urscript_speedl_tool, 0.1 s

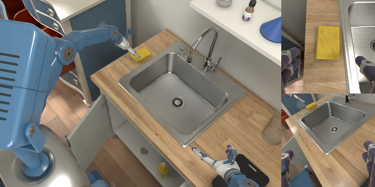R 291 970 381, -19 55 82, 98 20 9, 126, tips 0 -75 146, 12 74 147, -12 74 147. L -44 1078 1029, 45 84 31, 59 -1 -81, 104, tips 0 61 146, 12 -60 147, -12 -60 147. Camera 2089, 0 83 56, 100 -1 0

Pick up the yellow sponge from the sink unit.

speedl(in_tool([0.000, 0.000, 0.000, 0.00, 0.00, 0.00]), a=5) # right
rq_move(0) # right
set_thumb([0.000, 0.000, 0.000]) # right
set_index([0.000, 0.000, 0.000]) # right
set_middle([0.000, 0.000, 0.000]) # right
speedl(in_tool([0.114, -0.014, 0.014, 0.04, 0.41, 0.05]), a=5) # left
rq_move(45) # left
set_thumb([0.000, 0.000, 0.000]) # left
set_index([0.000, 0.000, 0.000]) # left
set_middle([0.000, 0.000, 0.000]) # left
